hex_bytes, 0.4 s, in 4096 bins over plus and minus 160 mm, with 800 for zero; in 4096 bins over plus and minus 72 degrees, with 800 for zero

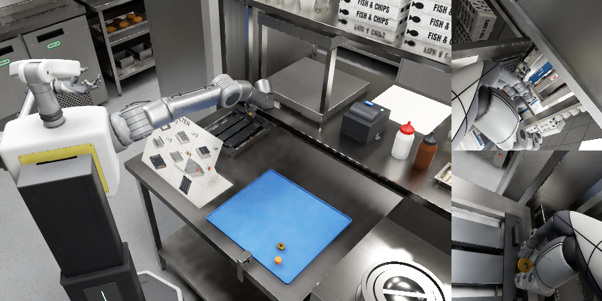R 75 1190 1680, 0 100 0, -34 0 94, 21, tips 15 31 135, 26 67 136, 7 69 135, -11 43 71. L -657 903 1640, 77 -63 11, -61 -78 -13, 50, tips 13 -17 134, 26 -84 135, 7 -84 135, -11 -44 71. Base. Camera 2113, -3 65 76, 100 5 0

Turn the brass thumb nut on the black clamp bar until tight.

8038037F87F77FFAEDF6480D8B47C87F67AA7E68017B07DC8008017C77FB803801800800800840800800800800800800800800800800800800800800800
